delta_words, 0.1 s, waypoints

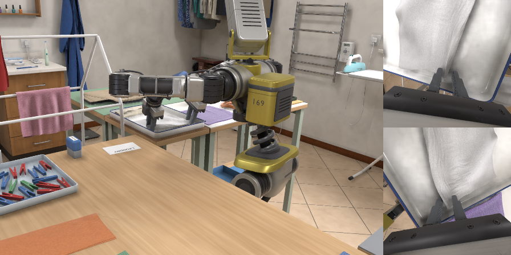R 13 522 1665, -23 95 23, -54 -32 78, 24. L -164 523 1539, -14 95 28, 55 32 -77, 24. Base. Camera 549, 1 32 95, 100 -4 0

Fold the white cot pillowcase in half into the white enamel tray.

R right 4 down 2 near 5 tipnear 8 tipright 6 L right 4 down 2 near 6 tipnear 7 tipright 5 B500500500
